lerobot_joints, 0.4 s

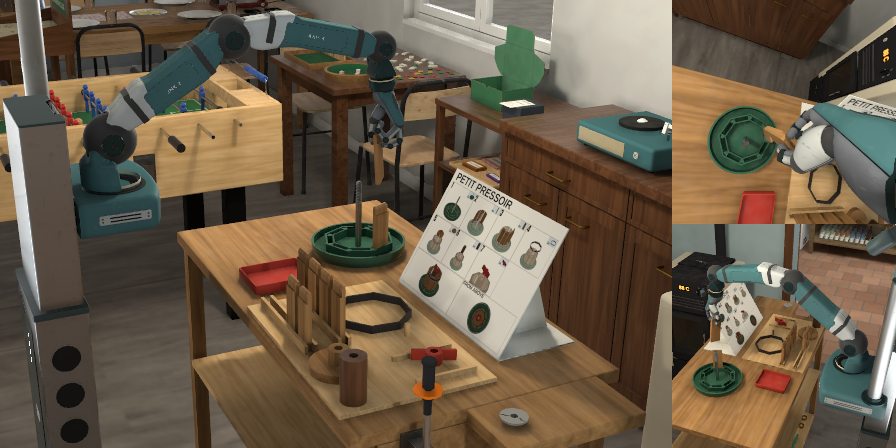R joints 5 47 56 73 25, 679 -28 1163, -46 30 -83, 73 -41 -55, 0, tips 16 52 116, 16 76 108, 5 41 66. Torso joints 755. Base. Camera -367 -2143 1882, 38 85 -37, 91 -41 0
{"j1.pos": 5.2, "j2.pos": 47.0, "j3.pos": 56.2, "j4.pos": 73.0, "j5.pos": 25.5, "grip.pos": 0, "thumb_x.pos": 16.0, "thumb_y.pos": 52.0, "thumb_z.pos": 116.4, "index_x.pos": 16.0, "index_y.pos": 76.4, "index_z.pos": 107.9, "middle_x.pos": 5.5, "middle_y.pos": 40.8, "middle_z.pos": 65.8, "t1.pos": 755.3, "forward.pos": 0.0, "left.pos": 0.0, "turn_left.pos": 0.0}

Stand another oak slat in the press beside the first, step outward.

{"j1.pos": 1.9, "j2.pos": 65.7, "j3.pos": 34.5, "j4.pos": 77.1, "j5.pos": 12.8, "grip.pos": 0, "thumb_x.pos": 17.2, "thumb_y.pos": 61.7, "thumb_z.pos": 110.3, "index_x.pos": 16.7, "index_y.pos": 72.8, "index_z.pos": 107.1, "middle_x.pos": 5.5, "middle_y.pos": 41.0, "middle_z.pos": 67.3, "t1.pos": 755.3, "forward.pos": 0.1, "left.pos": 0.0, "turn_left.pos": 0.0}
